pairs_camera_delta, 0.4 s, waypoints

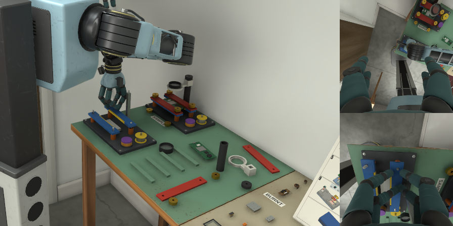R -209 -28 1550, -6 90 43, 76 -24 61, 12, tips 18 -13 131, 19 14 131, -19 9 131, -19 0 125. L -257 -383 1430, -8 89 45, 86 29 -42, 112, tips 19 66 131, 19 -66 131, -19 -66 131, -19 66 131. Base. Camera 759, 8 -89 -45

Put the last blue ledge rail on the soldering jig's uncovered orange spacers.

R: position x=-1 y=+7 z=+4 rotation rx=+0.2 ry=-0.2 rz=-0.1 grip=-12 thumb thumb_x=+0 thumb_y=+19 thumb_z=-9 index index_x=+0 index_y=-25 index_z=-13 middle middle_x=+0 middle_y=-20 middle_z=-12 ring ring_x=+0 ring_y=+9 ring_z=-5 | L: position x=+0 y=+0 z=+0 rotation rx=+0.0 ry=+0.1 rz=+0.0 | base forward=+0 left=+0 turn_left=+0.0
